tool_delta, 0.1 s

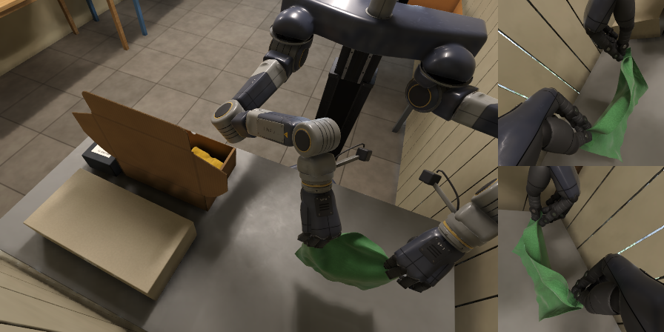R 176 589 238, 0 100 0, 20 0 -98, 0, tips 16 51 122, 21 56 127, 3 45 123, -13 47 122, -28 49 110. L 327 589 170, 0 100 0, 85 0 52, 0, tips 16 -37 125, 22 -51 126, 7 -50 126, -12 -47 122, -28 -49 109. Base. Camera 1642, 3 81 59, 100 -4 0

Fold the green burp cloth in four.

R500500500t504528482i498474488m502494496r500501500l500500500 L500500500500500500501t503461480i496523489m498512494r500500500 B500500500
